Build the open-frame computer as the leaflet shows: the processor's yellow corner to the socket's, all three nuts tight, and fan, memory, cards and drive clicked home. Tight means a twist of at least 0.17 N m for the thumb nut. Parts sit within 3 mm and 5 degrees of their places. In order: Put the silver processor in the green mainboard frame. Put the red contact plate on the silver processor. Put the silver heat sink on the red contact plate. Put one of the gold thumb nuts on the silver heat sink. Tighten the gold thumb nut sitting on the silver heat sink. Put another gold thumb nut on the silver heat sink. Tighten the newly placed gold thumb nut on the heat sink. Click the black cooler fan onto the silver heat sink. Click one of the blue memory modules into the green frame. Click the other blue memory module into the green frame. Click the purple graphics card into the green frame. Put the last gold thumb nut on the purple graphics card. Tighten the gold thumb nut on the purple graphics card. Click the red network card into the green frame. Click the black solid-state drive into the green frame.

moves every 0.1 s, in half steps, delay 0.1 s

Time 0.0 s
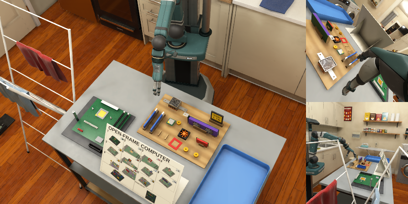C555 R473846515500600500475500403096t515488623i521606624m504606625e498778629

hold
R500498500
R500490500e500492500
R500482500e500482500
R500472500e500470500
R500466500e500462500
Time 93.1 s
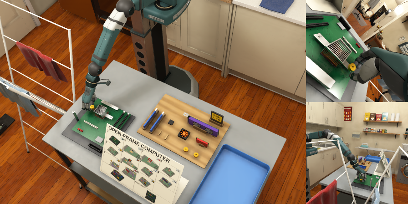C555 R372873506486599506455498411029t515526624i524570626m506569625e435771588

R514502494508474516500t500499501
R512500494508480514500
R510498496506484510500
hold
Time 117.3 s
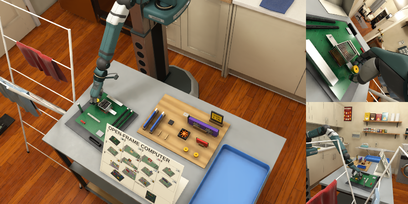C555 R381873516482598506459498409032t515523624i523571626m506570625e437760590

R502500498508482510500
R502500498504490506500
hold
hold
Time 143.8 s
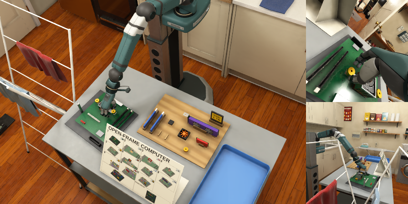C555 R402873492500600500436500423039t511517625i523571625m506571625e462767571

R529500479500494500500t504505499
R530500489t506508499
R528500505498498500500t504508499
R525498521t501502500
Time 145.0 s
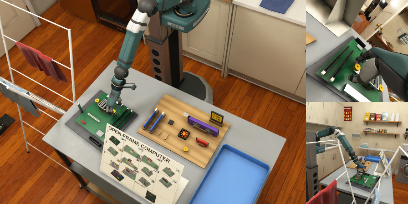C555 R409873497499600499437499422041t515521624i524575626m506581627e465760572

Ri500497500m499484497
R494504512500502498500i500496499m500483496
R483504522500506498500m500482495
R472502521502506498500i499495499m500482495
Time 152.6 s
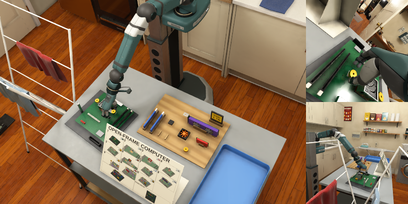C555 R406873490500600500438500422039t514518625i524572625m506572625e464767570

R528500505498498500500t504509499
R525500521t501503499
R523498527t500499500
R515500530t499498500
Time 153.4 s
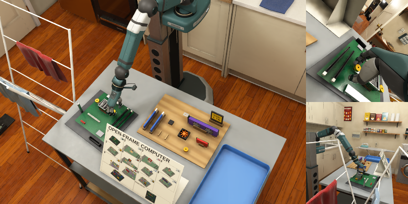C555 R409873497499600499437499422040t515522624i524573625m508582627e465760572

Rm498486497
Rm498485497
R492502514500504498500m498483496
R479502525500506498500m498482495
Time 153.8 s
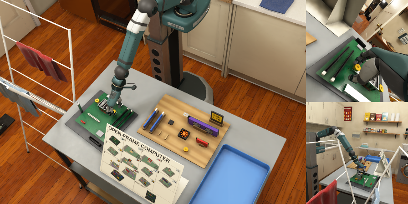C555 R409873497500600499437499422040t515522624i524573625m507581627e465760572

R467502523m498481495
R462502509502504498500i499498500m499481495
R470500495
R484500490500502500500i499496500m501504502
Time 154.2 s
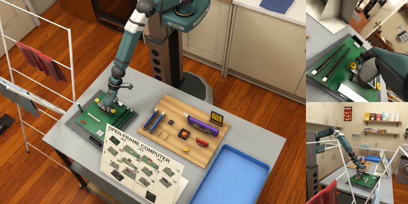C555 R403873498500600500435500424030t515522624i524573626m505561622e462763573

Ri500499500m501510503
Rm501510503
R500498502
R502500500500496504500t500501501i500499500m500501501
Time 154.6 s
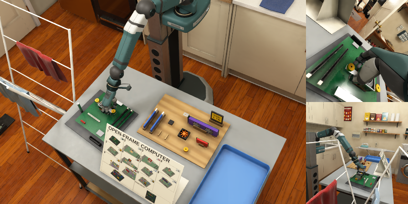C555 R402873498500600500435500424035t515522624i524572626m506572625e462763573

R506500498504486508500t500501500
R508500496506478514500
R510500496508472518500
R512502496511468522500
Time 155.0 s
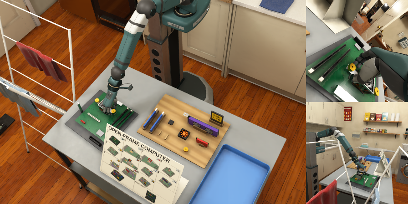C555 R404873497491600503446498416033t515523624i524571626m506571626e463763572

R512500496511466522500
R512500494511468522500
R512502494511468522500
R512502496510472520500
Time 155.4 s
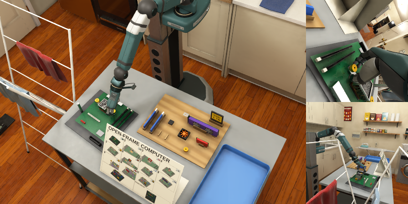C555 R405873496474596507467498406033t515523624i524571626m506571626e465762571

R510502498508476516500
R506500500506484512500
R502500500502492506500
hold
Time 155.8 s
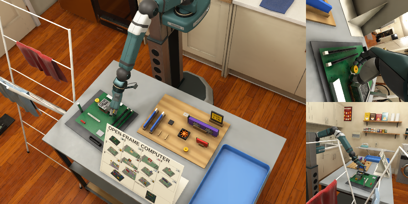C555 R406873496465593507479500402033t515523624i524571626m506571626e466762571

hold
Rt500504501i500494500m500494500
hold
Rt500505500i500494500m500494500
Rt500506500i500499500m500499500
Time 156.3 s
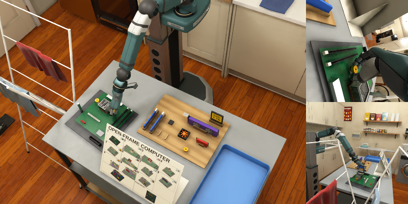C555 R406873495465593507479499402023t516527625i524566626m506566626e466762571

Rt500506499m500500499
Rt500505499
Rt499505500
Rt500503499i499495499m500497499
R502500500t501513495i499490497m500491497
Rt503523491i498485495m499487495
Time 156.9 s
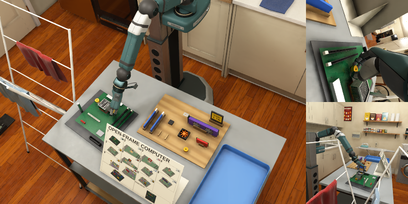C555 R406873496465593507479500402018t515533624i524565626m506566625e466762571

R500500500500504496500t503526489i498485495m499486494
R498500500498510490500
R496500502496518486500
R494500502494524482500
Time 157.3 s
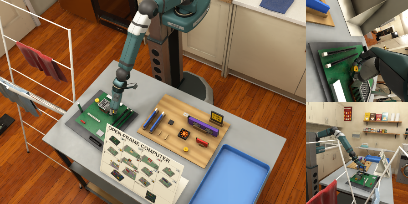C555 R406874496471595508472499404016t514533624i525564625m506565625e466762571

R494500502491528478500m500487495
R492500502491530478500
R492500504491530478500
R492500506490530480500t508526489
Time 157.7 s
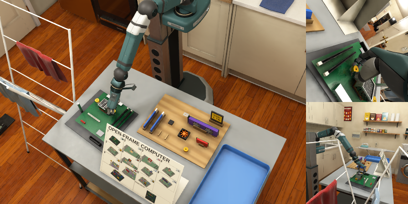C555 R406874495487599507454500411016t512533623i525563625m506565625e464763571

R492502506488532482500
R492502508488532482500
R490502508488530482500
R490500508488530484500
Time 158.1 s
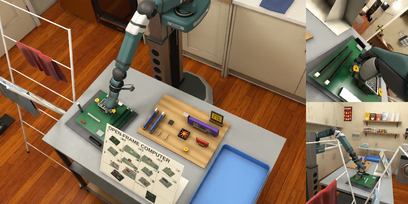C555 R406874496500600499436499423015t513534623i526563625m506565625e464763572

R492500510488528486500t508525490i496486495
R494500508488524488500
R494500508492516492500
R494500508496508496500t510524490
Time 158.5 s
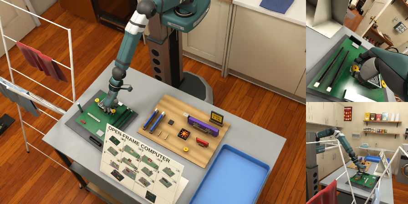C555 R406874496508599490424500435015t512535623i526564625m506565625e463763573

hold
hold
Rt506514495i497491497m500493497
Rt500501500i500499500m500499500
Rt499498500i500501500m500503500
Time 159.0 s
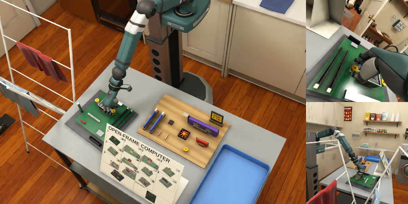C555 R405874496508599490424500435016t513534623i526565626m506565625e463763573

Rt499496500i500503500m500505500
Rt500490500i499507499m500509500
Rt502490500m500506500
Rt502493501i498504500m500502501
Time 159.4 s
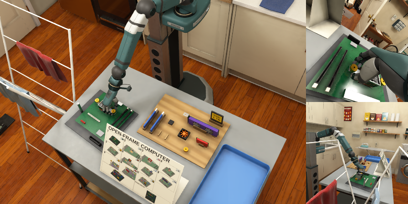C555 R405874497508599490424500436032t513525623i526572625m506573625e463763573

R500500500t502497501i498500501
Ri499499500
hold
hold
R502498500504492506500i500499500m500499500
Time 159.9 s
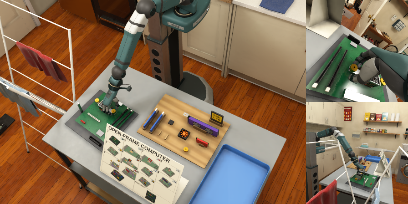C555 R405874497508599490424500435035t515522624i524572625m506572626e463763573

R502498498506482510500
R504498496510476516500
R504500496510472518500
R506500496510470520500
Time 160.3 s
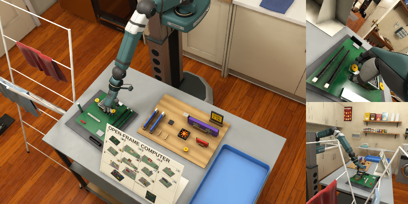C555 R405874496499600497435497424034t515522624i524571625m506571626e463763572

R506500498510470520500
R506498498512472520500
R504500496512472518500
R506500496512472520500
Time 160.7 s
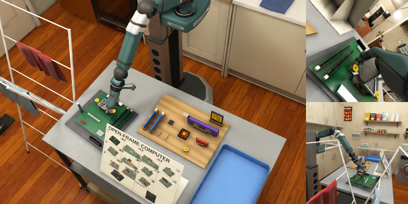C555 R406874496486599504452496412034t515522624i524571625m506571626e464762572

R506500496510470520500
R506498498510472520500
R504500498510474518500
R504500498508478516500
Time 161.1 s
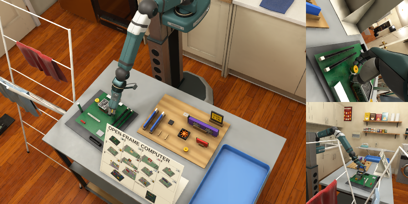C555 R406873496471595507471498404034t515522624i524571625m506571626e466762571

R504502500506482512500
R502500500504490506500
R502500500502496502500
hold
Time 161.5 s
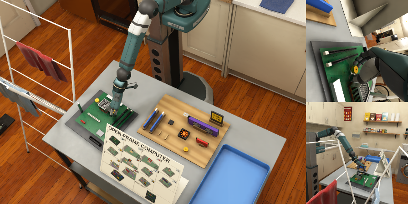C555 R406873495465593507479500402034t515522624i524571625m506571626e466762571

Rt500505500i500495500m500494500
hold
Rt500505500i500495500m500494500
Rt500505500i500495500m500499499
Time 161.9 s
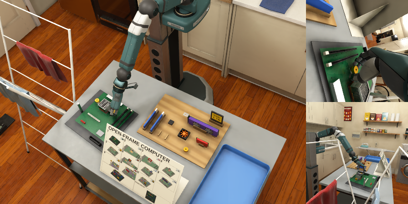C555 R406873495465593507479500402024t515527624i524566625m506567626e466762571

Rt500505500i500495500m500500499
Rt500504500i500499500
Rt500505500
Rt501505499i499495499m500497499
Rt502515495i498489497m500491497
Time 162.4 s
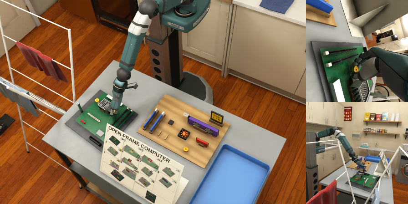C555 R406873495465593507479500402018t515532624i524563626m506566625e466762571

Rt502519493i498487496m500489496
R498500500500502498500
R498500502498508494500t502519493i498488496m499490496
R496500502496516488500
R494500502494522482500
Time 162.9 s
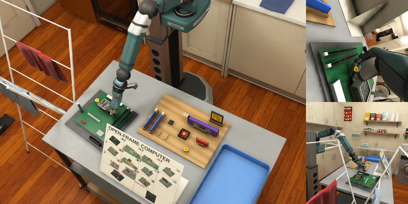C555 R406874495469595508474499404016t514533624i525563625m506566625e466762571

R492500502493526478500
R492500502491530478500t503521492i497487496m500489496
R490500504491530478500t504524491i497487496m500488496
R490502506490530480500t505527489i497486495m500486495
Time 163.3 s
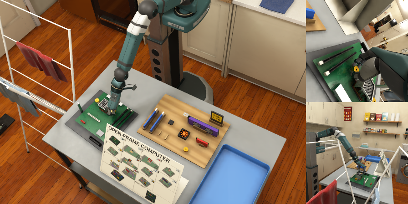C555 R406874495485599507456500410015t514533624i524561625m506566625e465763571

R490502506490532480500
R490502508488532482500
R490502510488532482500
R490502512486532484500
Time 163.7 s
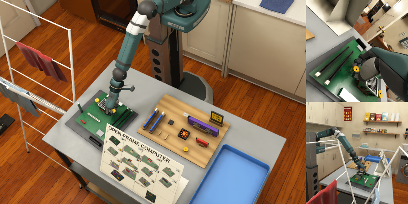C555 R406874495500600499436499423015t512534624i525560625m508567625e464763572

R488502514488530484500
R488502514490526486500
R488502512492520490500t509525490m498484494
R488500512494512494500
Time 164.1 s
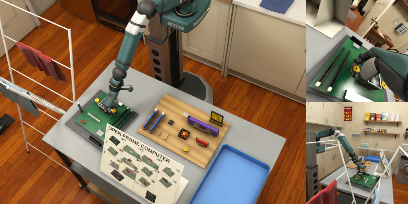C555 R406874495507599491425500434014t511535623i526560625m506567625e463763572

Rt511525490m499483493
hold
R490500510
Rt509519493i496489496m499487495
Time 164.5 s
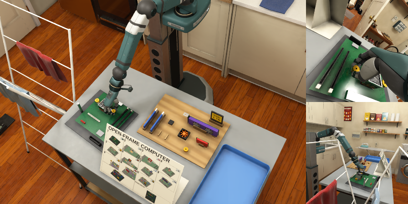C555 R406874495508599491425500434014t512535623i526561625m507567625e463763572

Rt503507498i498496499m499496499
Rt499499500i500499500m500501500
Rt498497500i500501499m500504500
Rt499496500i500502499m500506500
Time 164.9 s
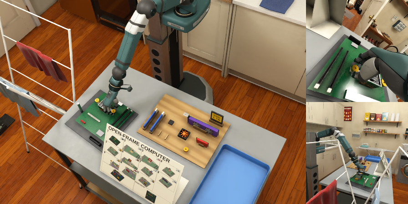C555 R405874496508599491424500435019t512532624i527565626m507568625e463763573

Rt501489500i498508499m500508500
Rt503490500i498508499m500503500
Ri497506499m500499500
R500500500t502498501i498501500
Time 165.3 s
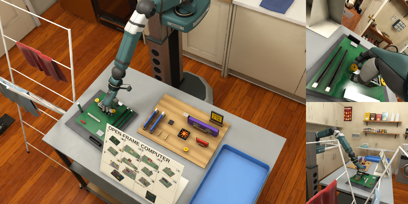C555 R405874497508599491424500435036t514522624i525573625m507573625e463763573

hold
Ri500498501
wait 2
R500480500
R504462502
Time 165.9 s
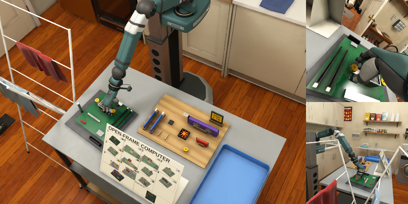C555 R405874497508599491424500435035t515522625i524572626m507572625e463762573

R520454508502496502500
R538460513504490504500
R558462519506482506500
R571460522508480508500
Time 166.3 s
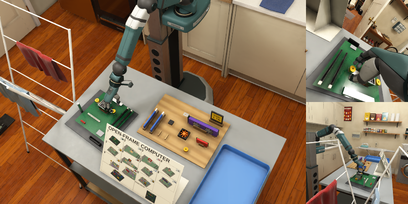C555 R410865498506599492427499432035t515522625i524572626m507572625e467752575

R577460526508478508500
R573462528508478508500
R563470525506482506500
R548476517506486504500
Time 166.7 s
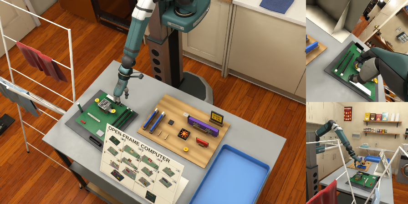C555 R424857504501600498439499421035t515522625i524572626m507572625e475740580

R526488509
R510496502
hold
R500500498500500500500
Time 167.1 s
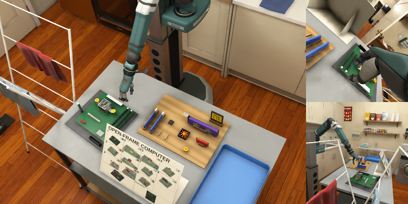C555 R429855506500600500442500418035t515522625i524572626m507572625e477738581

hold
Rt500496501i500505501m500502501
Rt500486502i499516502m499511502
Rt500475500i498525500m498523501
Rt501472498i497524498m498527500
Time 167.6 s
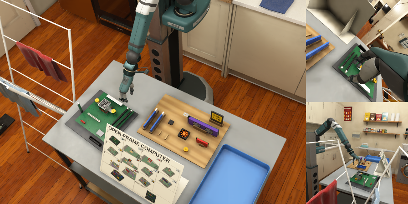C555 R429855506500600500442500418053t514513626i523583628m506579627e477738581

Rt501479497i498518497m498523498
hold
hold
hold
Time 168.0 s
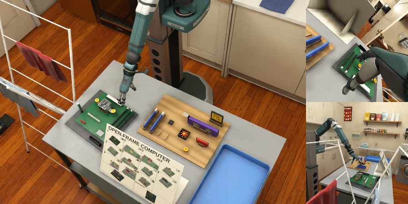C555 R429855506500600500442500418096t515488623i521604625m504606625e477738581

B501500500
B506500500
B516500500
B528500500
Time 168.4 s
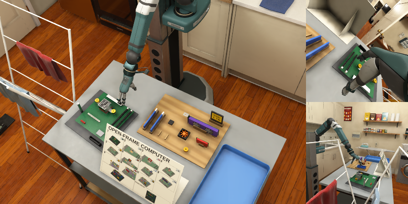C555 R430855505500600500442500418096t515487623i521604625m504606625e479738579

B539500500
B549500501
B557500501
B564500501
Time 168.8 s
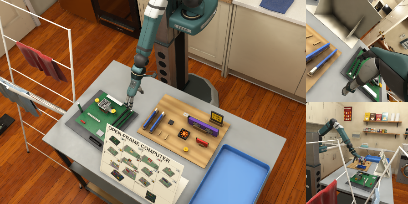C555 R444855496500600500442500418096t515487623i521604625m504606625e495738569

B568500500
B570500501
B571500501
B569500501
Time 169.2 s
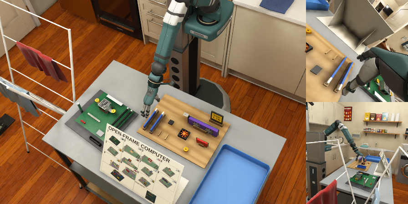C555 R468855481500600500442500418096t515487623i521604625m504606625e519738553

B565500500
B559500500
B551500500
B541500500
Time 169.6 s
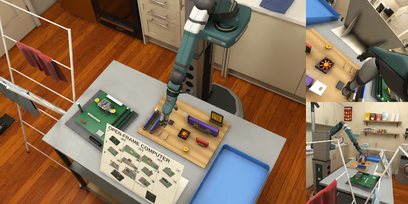C555 R490855466500600500442500418096t515487623i521604625m504606625e539738540

B531500500
B519500500
hold
hold
